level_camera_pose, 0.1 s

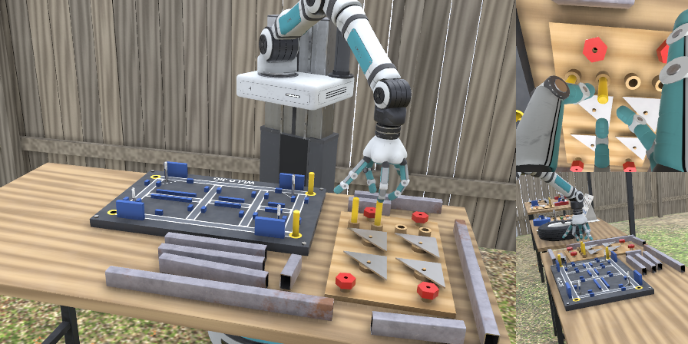R 321 502 1195, -1 100 0, 45 0 -89, 41, tips 0 -28 146, 108 -35 133, 16 23 147, -17 23 147, -108 -35 134. Base. Camera 597, 1 35 94, 100 -2 0
R580625549499600500545500411041t500500500i500500500m500500500r500500500l500500500 B500500500

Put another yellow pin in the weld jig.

R580626549500600500545500411040i504499496m499499500r501499500l496499496
